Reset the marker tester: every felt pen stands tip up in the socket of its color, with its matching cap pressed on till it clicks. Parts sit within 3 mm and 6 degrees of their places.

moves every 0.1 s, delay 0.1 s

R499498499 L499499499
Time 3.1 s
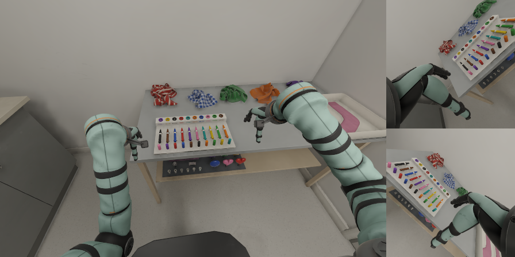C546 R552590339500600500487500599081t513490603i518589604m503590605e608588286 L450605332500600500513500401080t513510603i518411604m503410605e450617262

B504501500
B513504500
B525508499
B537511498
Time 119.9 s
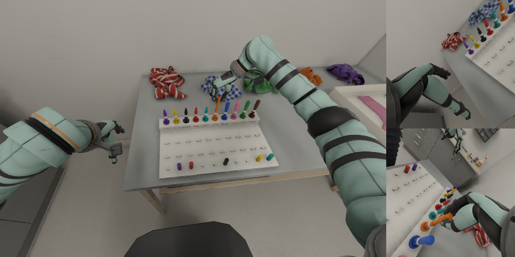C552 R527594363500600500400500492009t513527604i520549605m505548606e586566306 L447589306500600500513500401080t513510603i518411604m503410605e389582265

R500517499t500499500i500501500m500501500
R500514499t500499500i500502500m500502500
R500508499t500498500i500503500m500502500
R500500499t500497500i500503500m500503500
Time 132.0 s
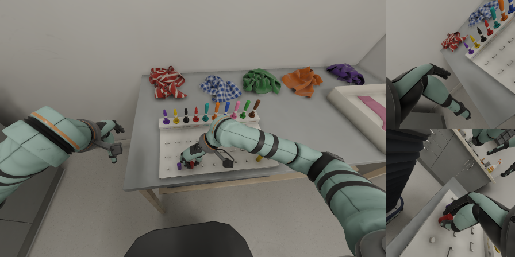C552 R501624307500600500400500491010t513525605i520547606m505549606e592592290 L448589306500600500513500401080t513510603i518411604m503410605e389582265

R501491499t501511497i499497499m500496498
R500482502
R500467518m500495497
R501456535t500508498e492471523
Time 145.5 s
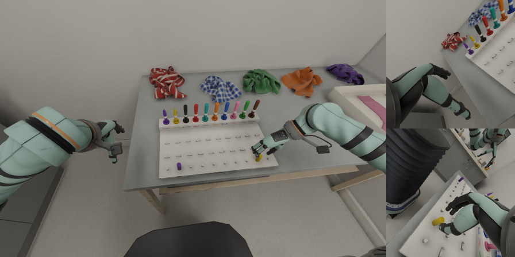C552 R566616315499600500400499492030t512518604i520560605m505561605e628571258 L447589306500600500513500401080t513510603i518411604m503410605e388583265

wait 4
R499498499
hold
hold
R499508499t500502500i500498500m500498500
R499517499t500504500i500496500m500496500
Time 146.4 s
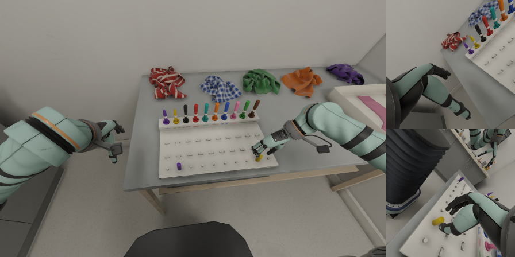C552 R566616315499600500400499492030t512518604i520560605m505561605e628571259 L447589306500600500513500401080t513510603i518411604m503410605e388583265

R499517499t500504500
R500512499500500499500t500504500i500496500m500496500
R500505498t500504500i500496500m500496500
Rt500504500i500496500m500496500
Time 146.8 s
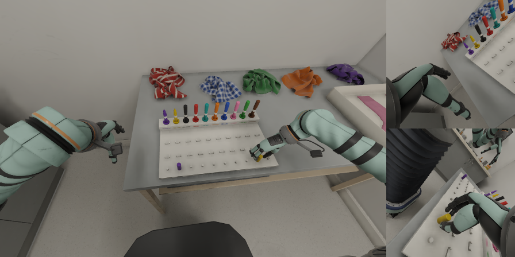C552 R566623315500600500400500492022t513522604i520556605m505557605e627575258 L447589306500600500513500401080t513510603i518411604m503410605e388583265

Rt500504500i500496500m500496500
Rt500504500i499496500m500496500
R499499499t500504500i499496500m500496500
R499498499t500504500i500496500m500496500
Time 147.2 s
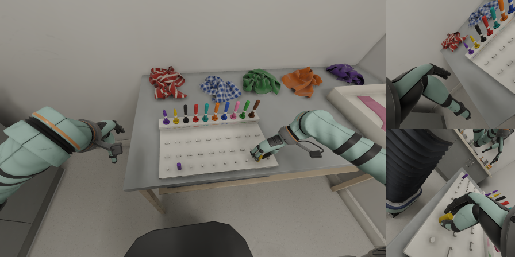C552 R566624315500600500400500492013t513526604i520551605m505552605e627575258 L447589306500600500513500401080t513510603i518411604m503410605e388583265

R500491499t500501500i500501500m501500500
R499483500t500505498i500499499m500499499
R493476507t501509497i499497499m500497498
R487471514t501511496i499495498m500495497
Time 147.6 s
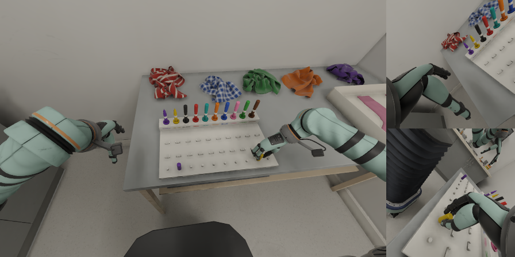C552 R566620315500600500400500492011t513527605i520550605m505551605e628573259 L447589306500600500513500401080t513510603i518411604m503410605e388583265

R476471520t501509497
R465473524m500494498
R455475525t500509497i499496499
R448477525
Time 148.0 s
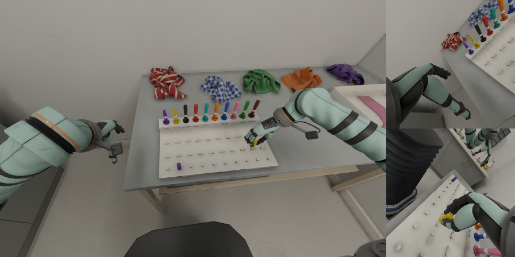C552 R556609323501600499400500491009t513529604i520549604m506551605e623570271 L447589306500600500513500401080t513510603i518411604m503410605e388583265

R445479525
R444481525
R443483524e453503540
R444486524
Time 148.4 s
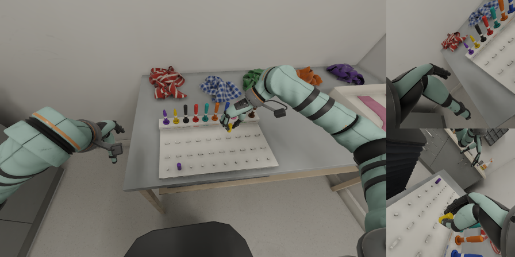C552 R533600335501600499400501491009t513529604i520549605m506551605e607571291 L447589306500600500513500401080t513510603i518411604m503410605e388582265

R444489525
R444490525
R445493524
R446495523
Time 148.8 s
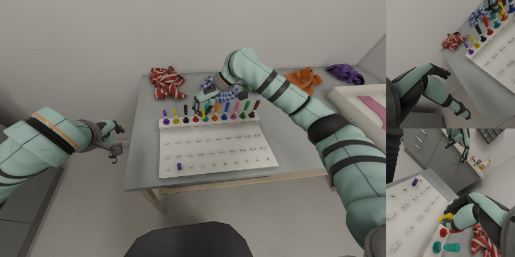C552 R508595346501600499400501491009t513529604i520549605m506551605e584569306 L447589306500600500513500401080t513510603i518411604m503410605e389582265

R452497519
R462499515
R474499510
R485499506
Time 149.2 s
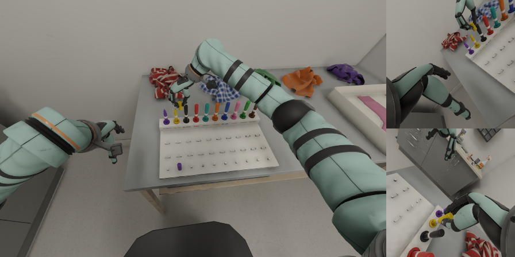C552 R488594355501600499400501491009t513529604i520549605m506551605e562565312 L448589306500600500513500401080t513510603i518411604m503410605e389582265

R494499502
hold
R501499499
hold
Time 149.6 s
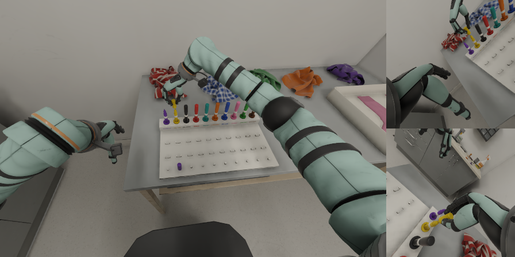C552 R483594357500600499400500491009t513529604i520549605m506551605e557564312 L448589306500600500513500401080t513510603i518411604m503410605e389582265

R501500499t500507498i500497499m499495498
R501507499t500502500i500499500m500498500
R502514499t500499500i500501500m500501500
R502517499t500499500i500502500
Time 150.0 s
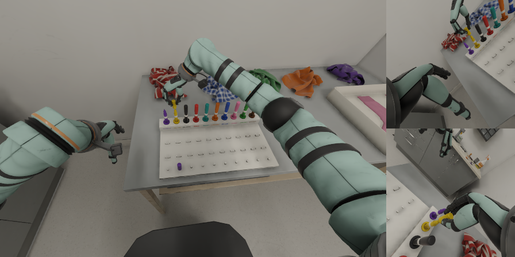C552 R484596357500600500400500492009t513528604i520549605m505551605e557565312 L448589306500600500513500401080t513510603i518411604m503410605e389582265

R501515499t500499500i500502500m500502500
R501508499t500498500i500503500m500503500
R501499499t500494500i500506500m500507500
R501487499t500493500i500507500
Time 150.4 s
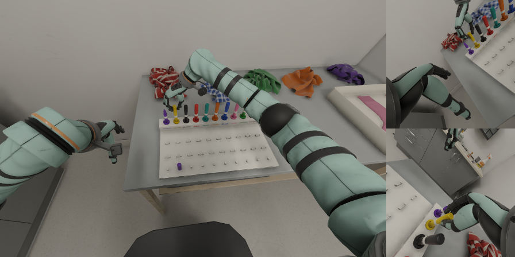C552 R484602357500600500400500492014t513526604i520552605m505553606e557568311 L448589306500600500513500401080t513510603i518411604m503410605e389582265

R499477499
R489481499i500503500
R481492500501500501500
R485499500i500501500
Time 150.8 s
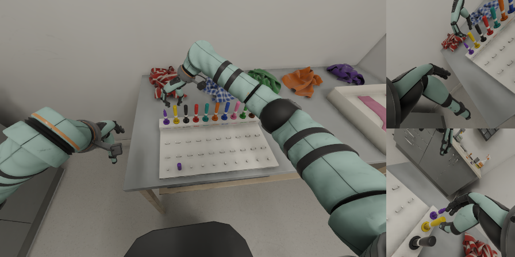C552 R481596358500600500400500492026t513520604i520558605m505559605e555565312 L447589306500600500513500401080t513510603i518411604m503410605e388582265

R495502499
R501505499
R503507499
R503509499
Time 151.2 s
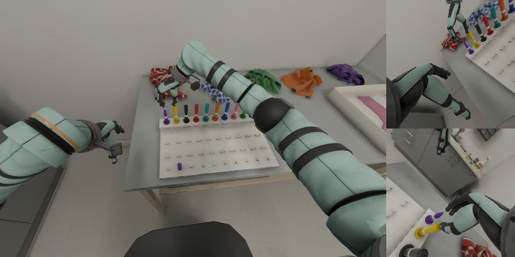C552 R478597358499600500400499492027t513520604i520559605m505559605e552565312 L448589306500600500513500401080t513510603i518411604m503410605e389582265

R503511500t500498501
R502510501t499496501
hold
Rt499494502
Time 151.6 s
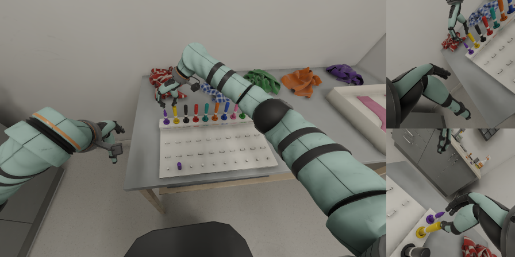C552 R478598359500600501400500492024t513523603i520559605m505559605e551565313 L448589306500600500513500401080t513510603i518411604m503410605e389583266

Rt499493502
R502508500t499492502i500501500m500501500
R502501500t499491502
R503492499t500490502m500501500
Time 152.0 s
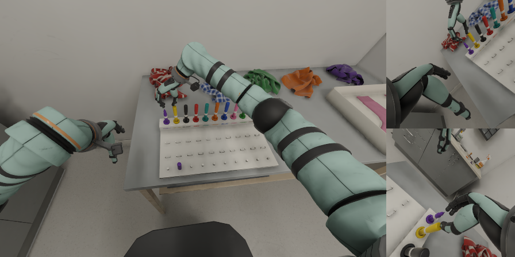C552 R478598359500600501400500492027t512521604i520560605m505560605e551565312 L448589307500600500513500401080t513510603i518411604m503410605e389583266

R503486492t500493501
R504484481t500499500
R508492465t500504499
R512503452
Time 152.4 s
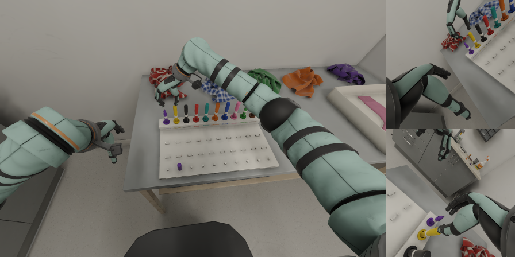C552 R479593352500600501400500492035t512513605i520560605m505560605e556564311 L448589306500600500513500401080t513510603i518411604m503410605e389582264

R514515447t500504499
R514524445
R513528445
R513529445
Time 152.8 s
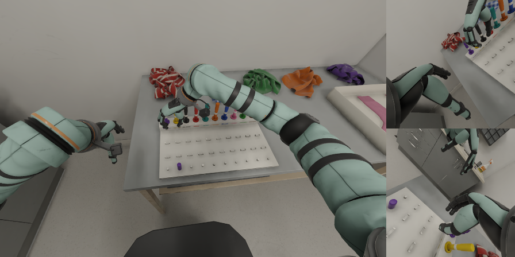C552 R484601330499600502400499492030t512518604i520560605m505560605e571574308 L447589306500600500513500401080t513510603i518411604m503410605e389582265

R512529446
R511527452e516525481
R508521466e510521484
R505514480
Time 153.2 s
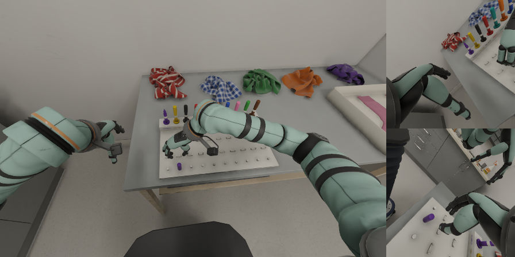C552 R489613309499600501400499492030t512518604i520560605m505560605e582584300 L447589306500600500513500401080t513510603i518411604m503410605e389582265

R502507491
hold
hold
hold
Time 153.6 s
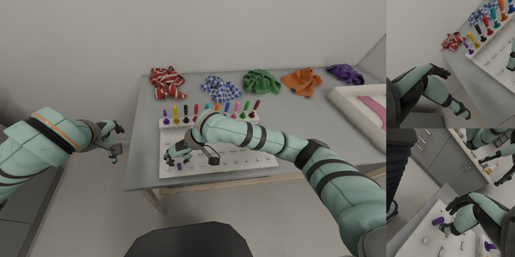C552 R490616306499600501400499492030t512518604i520560605m505560606e583588297 L448589306500600500513500401080t513510603i518411604m503410605e389583265

hold
hold
R501499499
hold
R501499499
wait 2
R500508499t500502500i500498500m500497500
R500517499t500504500i500496500m500494500
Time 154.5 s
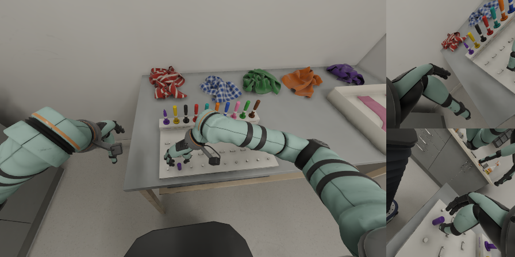C552 R490617306499600501400499492030t512518604i520560605m505560605e583588297 L448589306500600500513500401080t513510603i518411604m503410605e389583265

R501516499i500496500
R501512499500500499500t500504500i500496500m500494499
Rt500504500i500496500m500494499
R500500499i500496500m500495500
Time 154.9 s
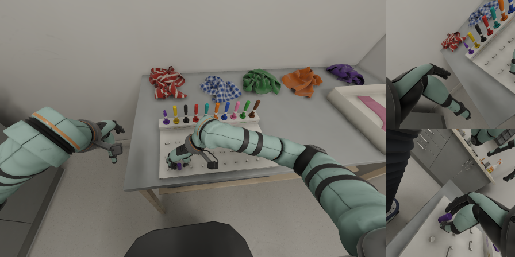C552 R490624305500600500400500492020t513522604i520556605m505553605e583592295 L447589306500600500513500401080t513510603i518411604m503410605e389583265

Rt500504500i500496500m500496500
Rt500504500i500496500m500496500
Rt500504500i500495500
R501498499t500499500i500495500m500501500
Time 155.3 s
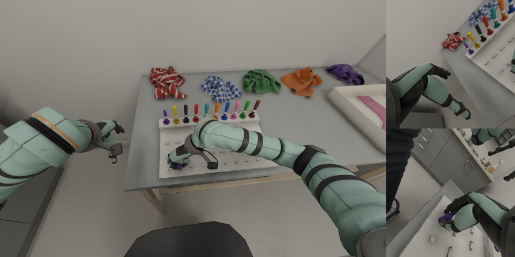C552 R490624306500600500400500492012t513526605i520551605m506549605e583592295 L447589306500600500513500401080t513510603i518411604m503410605e389583265

R501491499i500495500m500501500
R500482502t500504499i499499499m500497499
R496467517t501510498i499499499m500495499
R491456534i499500499
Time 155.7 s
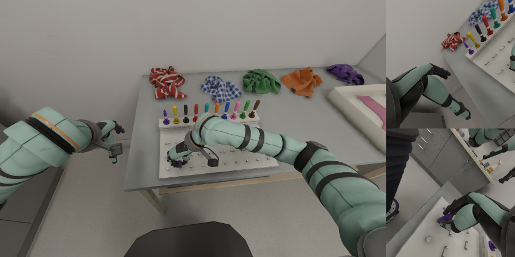C552 R490618307500600500400500492011t513525605i520548605m506549605e583589296 L447589306500600500513500401080t513510603i518411604m503410605e389583265

R486456547i499498499m499496498e476470524
R482461553t500508498i499496499
R480468555t500509497m499494497
R480475555t500510497i499495498
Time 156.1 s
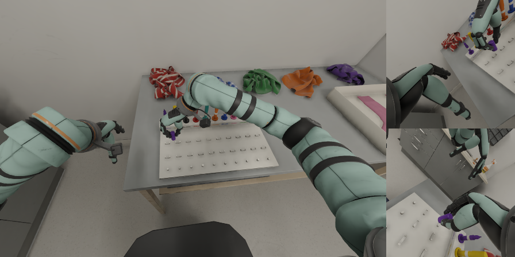C552 R483601328500600500400500491009t513527604i520549605m505548605e574576306 L448589306500600500513500401080t513510603i518411604m503410605e389583265

R481483554
R482489551
R486494539
R491498525
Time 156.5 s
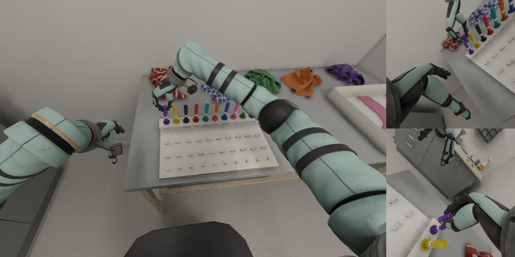C552 R475594351500600499400500491008t513528604i520549605m505548605e555565312 L448589306500600500513500401080t513510603i518411604m503410605e389582265

R496500512
hold
hold
hold
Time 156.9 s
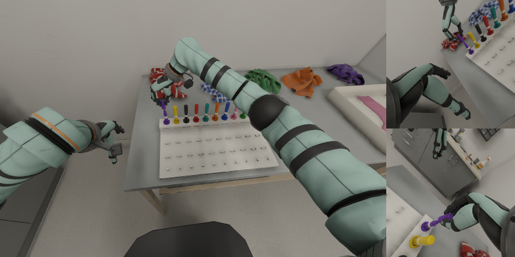C552 R473595356500600500400500491008t513528604i520549605m505548605e548562312 L448589306500600500513500401080t513510603i518411604m503410605e389582265

Rt499510497
hold
R501502499t499505499i500498500m500497499
R501510499t501500500i500501500m500499500
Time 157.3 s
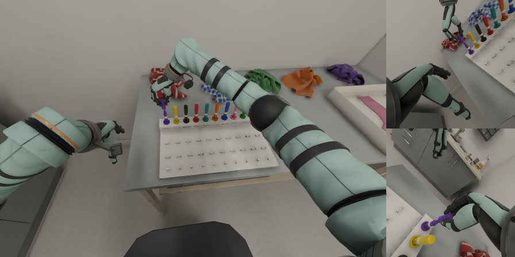C552 R473595356500600500400500492008t513528604i520549605m505548605e548562312 L448589306500600500513500401080t513510603i518411604m503410605e389582265

R501515499t501499500m500501500
R501515500t501499500i500502500m500502500
R501511499t500498500i500502500m500503500
R501505498t500497500i500503500m500503500
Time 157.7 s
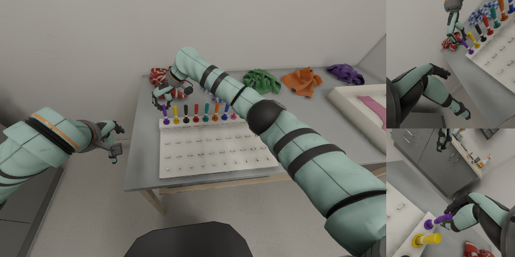C552 R473601357500600500400500492012t514525605i520551605m505550606e548565311 L448589306500600500513500401080t513510603i518411604m503410605e389582265

R501494498t499493500i500508500m500509500
R501480499t499495499
R495478499
R484487498t500499500i500503500
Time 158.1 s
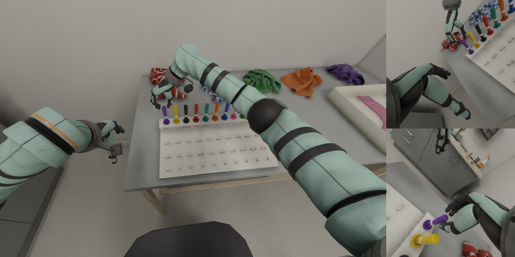C552 R473597357500600500400500492026t513520604i520558605m505558606e548565311 L448589306500600500513500401080t513510603i518411604m503410605e389582265

R482495498
R491501499
R499504499
R502506499500500501500
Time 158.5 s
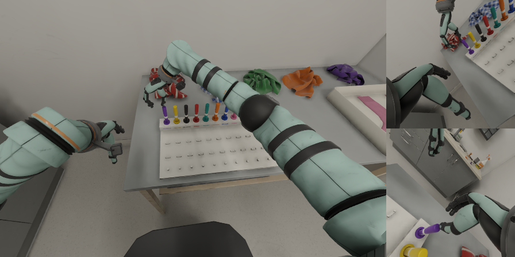C552 R467597357500600500400500492028t513519604i520560605m505559606e542561311 L448589306500600500513500401080t513510603i518411604m503410605e389582265

R503507499
R503510499t500499500
R503510500
Rt499496501
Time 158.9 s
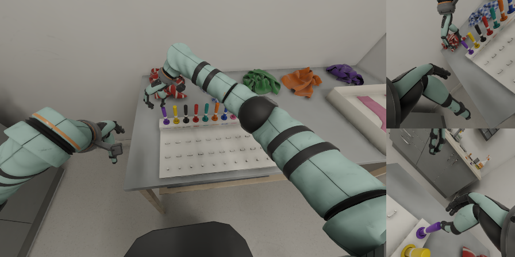C552 R467598357500600500400500492024t513523603i520560605m505559606e541563311 L447589306500600500513500401080t513510603i518411604m503410605e389583266

R502509501t499494502
R502509501t499492502
Rt499491502
Rt499490502
